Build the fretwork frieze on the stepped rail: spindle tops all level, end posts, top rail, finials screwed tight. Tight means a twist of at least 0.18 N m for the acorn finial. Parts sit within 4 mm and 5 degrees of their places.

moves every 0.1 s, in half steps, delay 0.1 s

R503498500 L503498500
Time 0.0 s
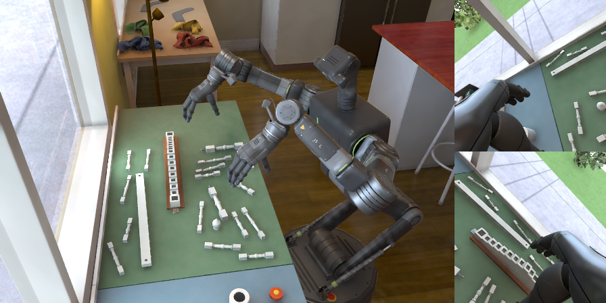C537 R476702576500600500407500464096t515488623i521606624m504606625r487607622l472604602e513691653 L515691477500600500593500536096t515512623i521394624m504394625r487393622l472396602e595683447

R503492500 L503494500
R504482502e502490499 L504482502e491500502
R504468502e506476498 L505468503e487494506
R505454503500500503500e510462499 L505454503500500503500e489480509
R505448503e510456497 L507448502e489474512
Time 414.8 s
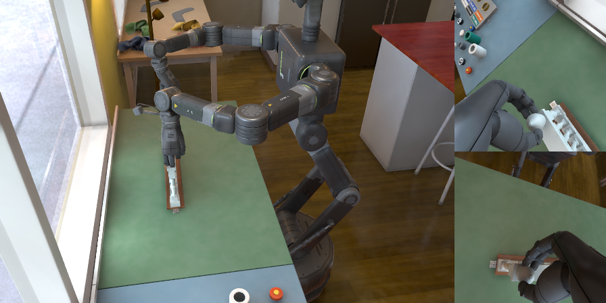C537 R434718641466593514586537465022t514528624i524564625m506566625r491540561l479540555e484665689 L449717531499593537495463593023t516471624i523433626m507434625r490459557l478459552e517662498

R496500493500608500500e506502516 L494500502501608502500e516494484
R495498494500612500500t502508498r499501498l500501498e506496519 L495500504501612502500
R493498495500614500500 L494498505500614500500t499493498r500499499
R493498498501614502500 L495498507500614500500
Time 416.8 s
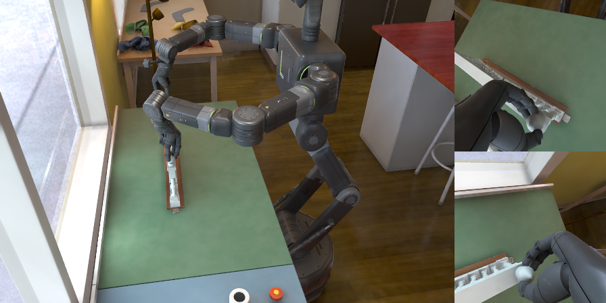C537 R432718642525593471439538570022t515528624i524564625m506566625r490542557l479541552e488661698 L450718533486593466463463415023t516472624i523433626m507434625r490457556l478459551e515665501

R510498502502594499500 L508498494500594500500
R507498502502572499500t501506499m500497500 L505498496500572500500t499494499i500503499m500502499
R506498500500544500500t500502500i500499500m500499500 L505498496500546500500t500498500i500501500m500501500
R503498500500524500500t500499500i500501500m500501500 L504498499500524500500t500501500i500499500m500499500
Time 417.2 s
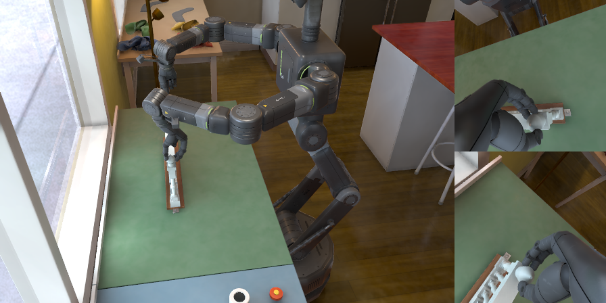C537 R433718642506593463487537592022t515528624i524564625m506566626r490542557l479541552e487662695 L450718533469593479423463448023t515472624i523433626m507434625r490457556l478459551e514664503

Rt500499500i500502500 Lt500501500i500498500
R503498500500504500500t500499500i500502500m500502500 L503498500500502500500t500502500i500498500m500498500
Rt501498500i500503500m500503500 Lt500502500i500497500m500497500
Rt501495500i500506500m500506500r500499501l500499501 Lt500506500i500494500m500494500r500501501l500501501
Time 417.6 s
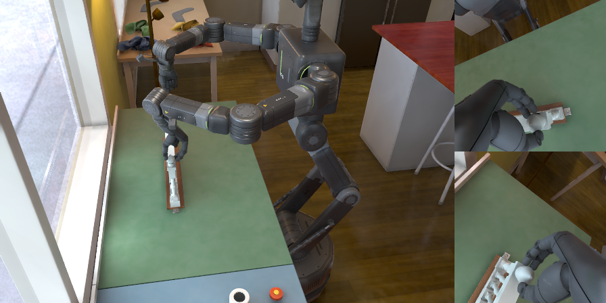C537 R433718642503593463493537592026t515526624i524566625m506568625r490542557l479541552e486662694 L450718533468593481420463453027t516474624i523431626m507432625r490457556l478459551e513664503

Rt500493500i500507500m500506500r500500503l500500503 Lt500506500i500494500m500493500r500502504l500501504
Rr500499504l500499503 Ll500501503
Ri500503500m500502500l501498503 Lt499503500i500499500r500501507l501502503
Rr500498504l501498503 Ll501502503
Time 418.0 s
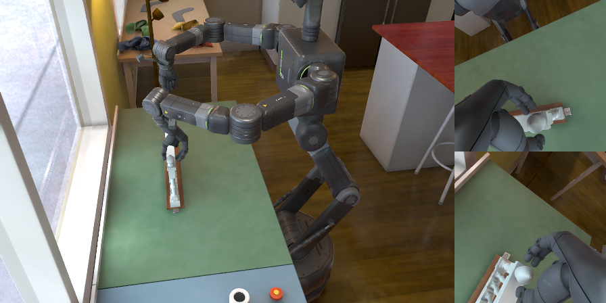C537 R433718642503593463493537592039t515519624i524574625m506574626r490541560l478540555e486662694 L450718533468593481420463453040t516480624i523425626m507425625r490459560l478460555e513664503

Rl501499503 Lr500500504l501501503
R503498500500498500500r500499503l500500502 Lr500500502
R500498500500482500500r500500502l500500502 L501498502500484500500l500500502
R500498500500462500500 L500498503500462500500
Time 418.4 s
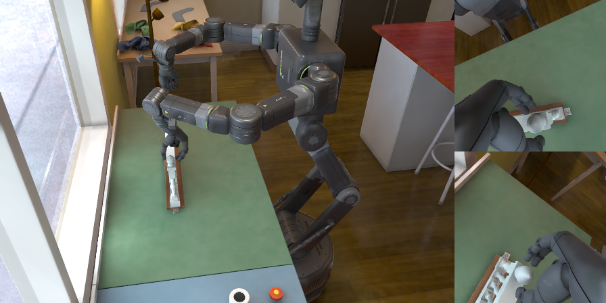C537 R433718642504593463492538592041t515519624i524574625m506574626r490539564l479539558e486662694 L450718533468593481420463453041t515481624i523425626m507425625r490460565l479461558e513664503

R496498498500430500500r500501501 L498500504500430500500
R495498497500406500500 L497498505500404500500l500499501e506504492
R493498495498390501500r500500501 L494498505500390500500
R495498494498384501500 L493498504500384500500
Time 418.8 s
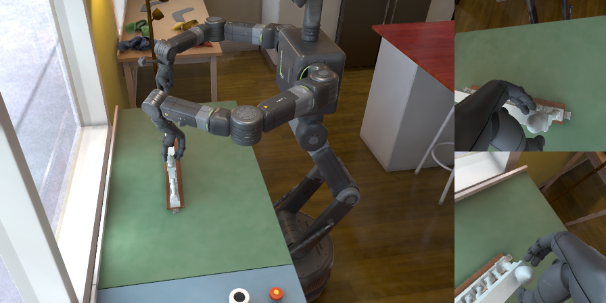C537 R432718642520593468452538579041t515519624i524574625m506574626r490540565l479539559e487662696 L450718533480593469450463422041t515481624i523425626m507425625r490460566l478461560e514666502

R498498494498382501500 L493500504500384500500e516500481
R498498491500384500500 L493498501500384500500e514492480
R501496492500384500500e505500509 L493496498498384501500
R502498490501384502500 L495498497498384501500
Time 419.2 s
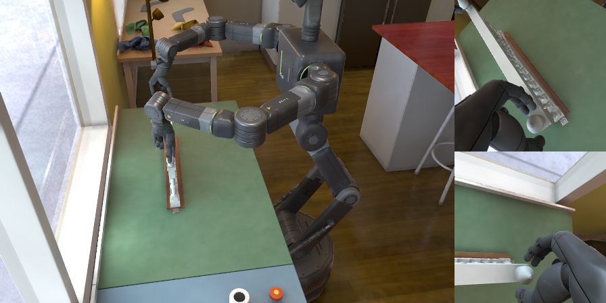C537 R432718641537592490411538525041t515519624i524574625m506574626r490540566l479539559e489662700 L449718533508593463516463409041t515481624i523425626m507425625r490460566l478461560e517665499

R502496490498384501500 L493496495500384500500
R505500490498384501500 L495500494500384500500
R506498492498384501500e498508494 L496498493500384500500
R509498492500384500500e494506487 L499498493500384500500
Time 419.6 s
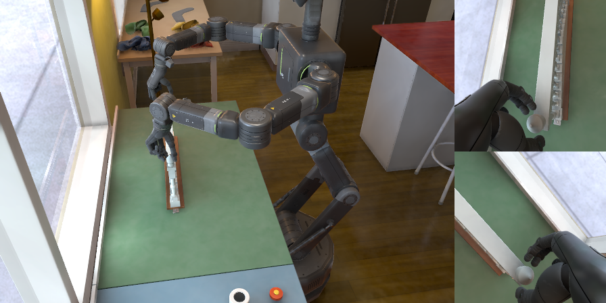C537 R432718640534593517418538457041t515519624i524574625m506574626r490540566l479539559e489663700 L448718532531592477574462444041t515481624i523425626m507425625r490460566l478461560e520664495

R510498494500384500500e490504482 L501498492500384500500
R510498494500384500500e488506476 L501498492500384500500
R512498498498384501500 L502496490497384500500
R512494498498382501500 L505496490498382501500e495486504
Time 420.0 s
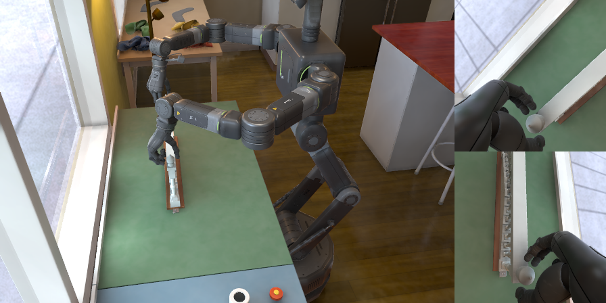C537 R433718640513592536468538413041t515519624i524574625m506574626r490540566l479539559e488664698 L448718532538592504592462509041t515481624i523425626m507425625r490460566l478461560e522663493

R513500502500382500500 L506500492500382500500e489490509
R511498504500382500500 L508498494500382500500
R511498504500384500500e490500472 L509496495499384498500
R511496507500384500500t500502500i500499500m500498500e492496475 L510496497499384498500t500498500i500503500m500502500
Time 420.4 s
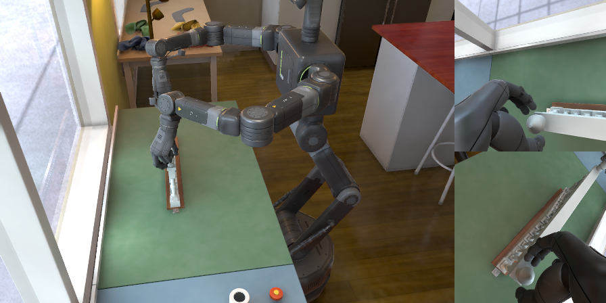C537 R433718640486593535537538415041t515519624i524574625m506574626r490540566l479539559e486666693 L449718531525592529561462570041t515481624i523425626m507425625r490460566l478461560e521661494

R509498508500384500500t500508500i500493500m500492500e491490477 L512498498500384500500t500493500i500508500m500507500
R508500509500384500500t500508500i500492500 L512502498500384500500t500492500i500505500m500508500
R506498508500398500500t501505499i500498500m500498499r500500499l500501500 L511500501499398498500t500495499i500503499m500502499r500500499l501500499
R505496506500422500500t501508498i500497499m500496498r500500497l500501498 L508496501499422498500t501492499i500504499m499503499r500500497l501500497
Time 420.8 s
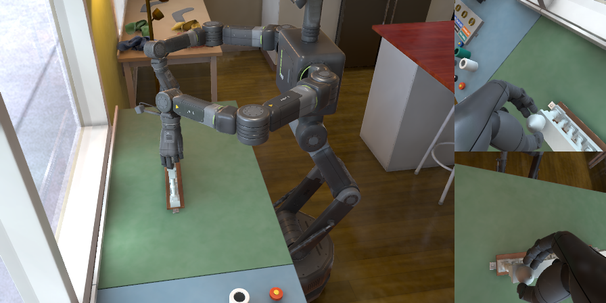C537 R434718640466593515585537462027t515526624i524568625m506567626r490540566l479539559e485665689 L449718531500593538498462592028t515475624i523431626m507432625r490460566l478461560e518661497

R502498506500454500500t501508498i500497499l501500497 L506496500498454501500i500505499m499503499
Rt500506499r500500497l501500497 L504498502500478500500t501494499r500500497l500500497
Rr500500497l501501498 L503498500500494500500t501494499i499505499m500502500r500500497
R503498500500500500500r500500497l500500498 Lr500500497l500500498
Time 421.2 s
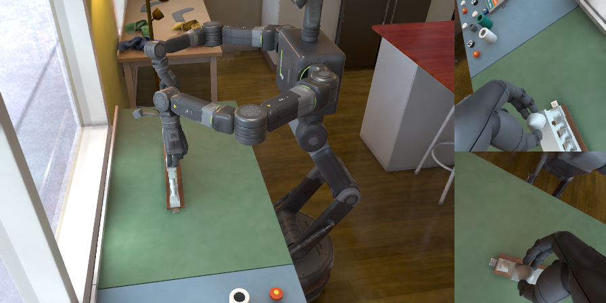C537 R434718641463593505592537487023t516529624i524567625m506566624r490540562l479539556e484665689 L450718531489593536471463588024t514472624i524433625m506434624r490460562l479461556e517662499

Rr500500497l500500498 Lt502494499i499505499m500502500r500500497l501499498
Ri499498500r500500497l500500498 Li499505499l501499498
R502500499500502500500l500501498 L503498500500502500500t502493498r500499498l500499498
R502500499500518500500t499504499m500498500r499501499 L500498500500518500500
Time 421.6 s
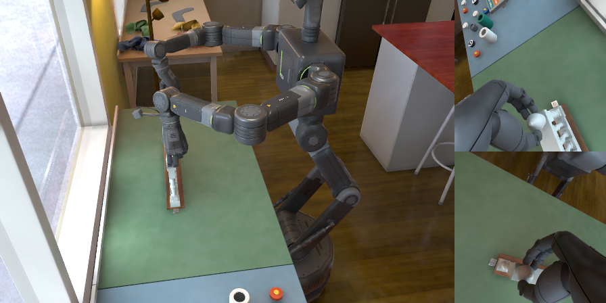C537 R434718641463593505592537487023t516529624i524567625m506566624r491540559l479540553e484665689 L450718531489593536472463588023t514472624i524433625m506435625r491460559l479460554e517662499

R500500497500538500500t499503500i500499500r499502500l500501499 L497500500500540500500
R499500496500570500500t499504499l500501500 L494500500500570500500t502493499r499499499l500499499e506492492
R499500493500596500500t500506499i500498500m500497500r500502500e505504509 L493500501501596502500
R496500493500612500500t501507498r500501499 L493500504501612502500
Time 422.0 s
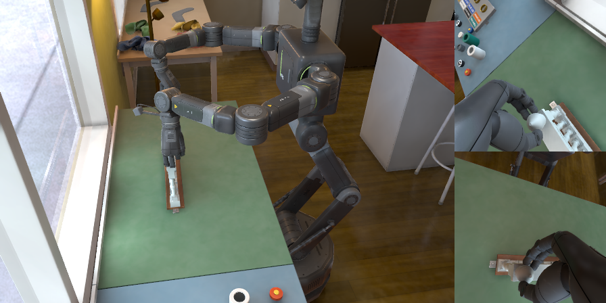C537 R434718640466593516584537461023t514528624i524567625m507566625r490541558l478541553e484665689 L449718531501593538499462593023t515472624i523433625m506435624r490459557l478459552e517662498

R495500494500616500500t502507498m500497499l500500499 L493500504501616502500
R493502495500618500500t502507499i500497500m500496499e509502523 L494500505500618500500
R493500495500618500500i500497499r500501499e511498525 L495500507500618500500r500499499
R492500499500618500500e509490526 L496500508500618500500
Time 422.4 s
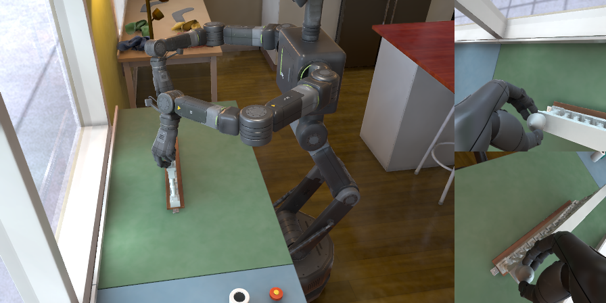C537 R433718640487593535535537414022t514528624i524566625m507565625r490542557l478541552e486666692 L449718531526592528562462568023t516472624i523433625m506435624r490458557l478458552e520661495

R491500502500616500500 L498500510501616502500
R493500504501618502500t503508498 L499500511501618502500e505510496
R494498505501616502500 L502498512501618502500e500502500
R494500505501618502500 L503500513501618502500
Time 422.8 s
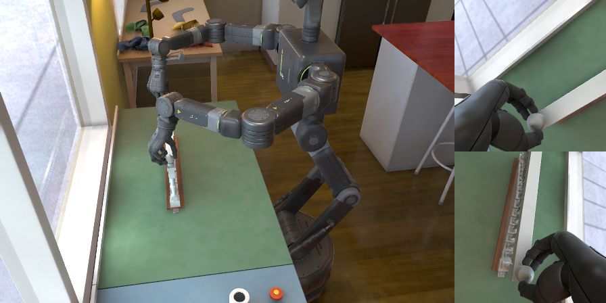C537 R432718640514592535467538414022t515528624i524565625m507565625r490543557l478541552e488664696 L448718532538592503592462507023t516472624i523433625m506435624r490458557l478458552e522662493

R494500508498618501500 L505500512502618499500
R496498508500618500500 L509498511502616499500t499493498
R498500510500616500500 L509500511502616499500
R499500508500616500500 L509500508501618502500
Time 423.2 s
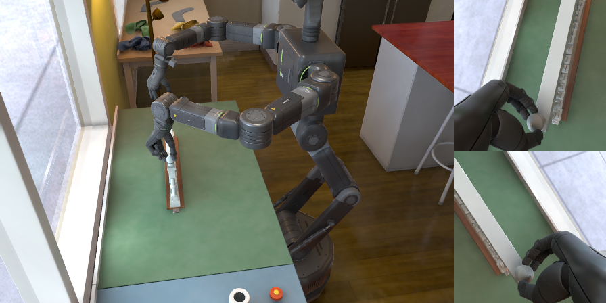C537 R432718641534593516417538460022t515528624i524565625m507565625r490543557l478541552e489663700 L449718533530592477572462442023t515472624i523433625m506435624r490458557l478458552e520664495

R502498509501618502500e497490497 L511500504501620502500e481504521
R503498510501620502500e495490491 L513498502501620502500
R505498509502618499500e491494484 L513498500500618500500
R508500509500618500500e490498482 L513500500500618500500
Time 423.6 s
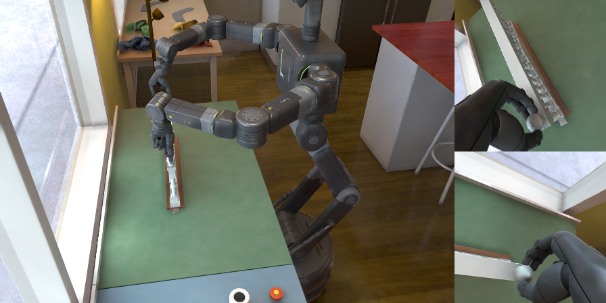C537 R432718641536593488412537528022t515528624i524566625m507565625r490543557l478541552e489661700 L449718533505593463513463408023t515472624i523434625m506435624r490458557l478458552e518665498

R509500508500618500500e488502476 L512498498500618500500
R511498507500618500500e488502476 L512498495500618500500
R510498505502618499500e488504473 L510498494500616500500
R510500502502602499500e488508473 L508502494500602500500
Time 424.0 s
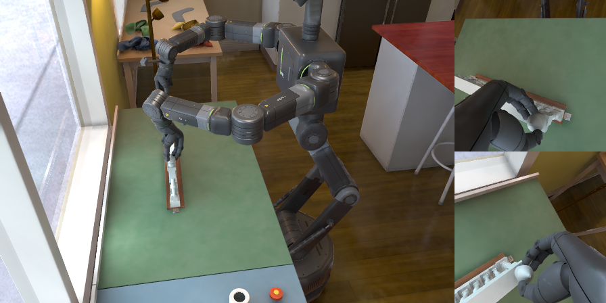C537 R432718642518593467455538581022t515529624i524566625m507565625r490543557l478541552e488661697 L450718533478593470446463424022t515472624i523434625m506435624r490458557l478458552e515664502

R510498502502580499500t502507499i499498500e490504479 L506498495500580500500
R507500499500552500500t501503500i500499500m500499500e495502488 L505500496499552498500t500497500i500501500
R504500502500530500500t500499500i500500499m500500499 L503500497499528498500t500501500i500499500m500499500
Rt500499500i500501500m500502500 L504498499500512500500t500501500
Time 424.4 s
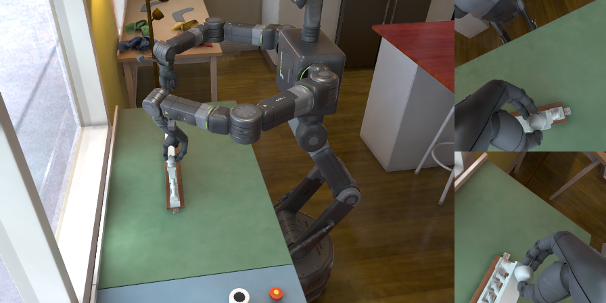C537 R433718642501593463497537593023t515527625i524566625m507565625r490543557l478541552e486662694 L450718532467593483418463457023t515473624i523434625m506436624r490458557l478458552e513665503

Rt500499499i500502500m500502500 L502500499500504500500t500501500i500498500m500498500
Rt500498499i500503500m500503500 Lt500502500i500497500m500497500
Rt500496500i500505500m500505500 Lt500504500i500495500m500495500r500500501
Rt500493500i500507500m500507500r500498503l500499504 Lt500507500i500494500m500493501r500501504l500502504
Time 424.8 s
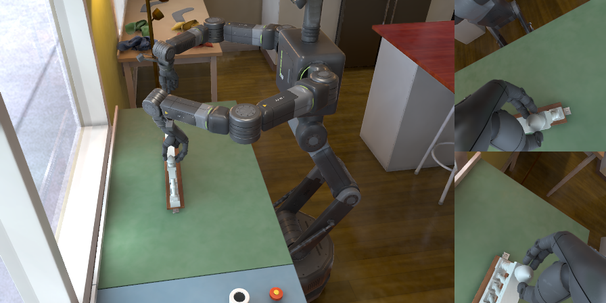C537 R433718642500593463500537593028t515525624i524568625m507568625r490543557l478541552e486662694 L450718532467593484416463460029t515475624i523431625m506433624r490458557l478458552e513664503

Ri500505501r500499503l500499503 Lt500505500l500501503
Rr500497504l501497504 Lm500496500r500503504l500502505
R502498499500494500500r500497504l501498503 L501496502500492500500r500502504l501501504
R500498500500476500500l501499503 L500496503500474500500l501501503
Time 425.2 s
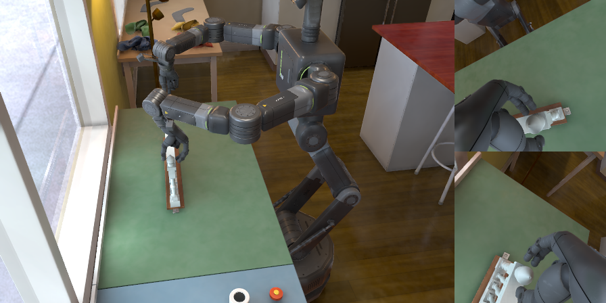C537 R433718642500593463500537593040t515519624i524574626m507574625r490540561l478539556e486662694 L450718532467593484416463460040t515481624i523426625m506426625r490460562l478461557e513664503

R497498500500450500500t500500501r500500502 L500498506500450500500m501500500r500500502
R494498500500420500500r500500502 L498498507500422500500r500500502l500500501
R495498497500402500500r500501501l500500501 L497498505498402501500e508500491
R493498495498392501500r500501501 L495498504498390501500r500499501
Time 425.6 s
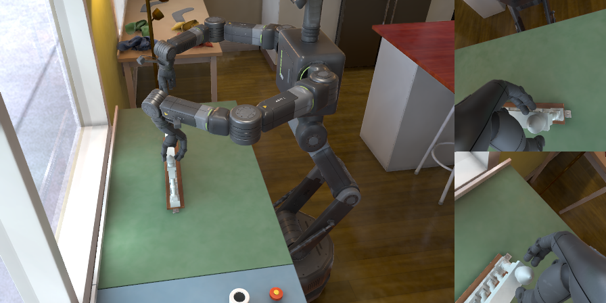C537 R432718642514593465467537587041t515519625i524574626m507574625r490539564l479538558e487662695 L450718533475593473436463433040t515481624i523426625m507426625r490461565l478461559e513665503

R495496494498390501500r500501501l500501501 L494496502498390501500r500499501
R498498494500388500500 L494498502500390500500
R498498491500388500500r500500501e506498513 L493496501500390500500e514498483
R501498492500390500500r500500501e505500509 L494498500500388500500
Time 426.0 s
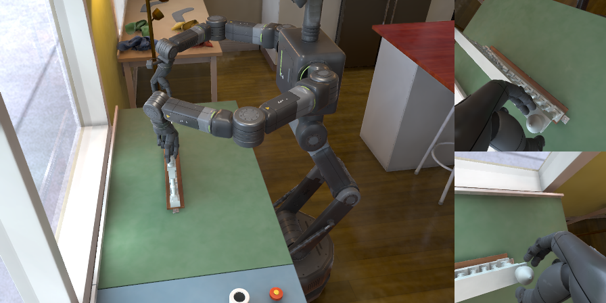C537 R432718641533593482419538544040t515519625i524574626m507574625r490540565l479539559e489662699 L449718533499593462495462408040t515481624i523426625m507426625r490460566l478461559e516666500

R501498492498392501500 L493498498500390500500
R504498492498390501500 L495498497498390501500
R504500492500388500500 L496500495498390501500
R506498492500388500500e498506494 L496498493498390501500
